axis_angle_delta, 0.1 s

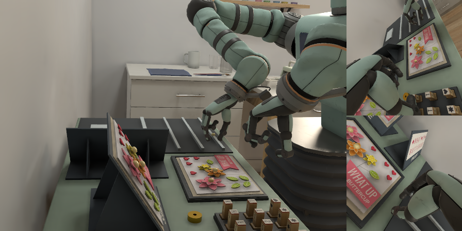R 393 37 855, 1 1 -100, 99 10 1, 9, tips 13 24 104, 13 55 105, 6 37 62. L 398 360 935, 0 0 -100, -47 88 0, 25, tips 13 -13 91, 13 -65 92, 6 -36 63. Base. Camera 658 920 1152, -17 -95 -26, -99 16 5

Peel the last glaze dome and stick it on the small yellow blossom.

right position: -1.5 -5.4 -0.1; rotation: -0.06 0.09 -0.99 5.5; gripper: 1.0; thumb: 0.0 0.0 0.0; index: 0.0 0.0 0.0; middle: 0.0 0.0 -0.1
left position: 0.0 0.0 0.0; rotation: 0.97 -0.18 0.18 0.1; gripper: 2.6; thumb: 0.0 0.0 0.0; index: 0.0 0.0 0.0; middle: 0.0 0.0 0.0
base: 0.0 0.0 0.0
